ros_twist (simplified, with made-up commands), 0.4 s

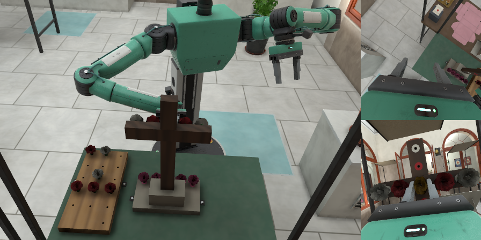R 638 -343 1196, 85 -32 43, -35 -94 0, 33. L 633 99 1302, 50 5 -87, 9 -100 0, 72. Base. Camera 1351 -564 1845, -72 26 -65, 31 95 4

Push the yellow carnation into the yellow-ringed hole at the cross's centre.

right_twist: {linear: {x: -0.001, y: 0.000, z: 0.000}, angular: {x: 0.00, y: -0.02, z: 0.01}}
right_gripper: {position: 0.044}
left_twist: {linear: {x: -0.001, y: 0.000, z: 0.000}, angular: {x: 0.00, y: 0.00, z: 0.00}}
left_gripper: {position: 0.072}
cmd_vel: {linear: {x: 0.000, y: 0.000}, angular: {z: 0.000}}
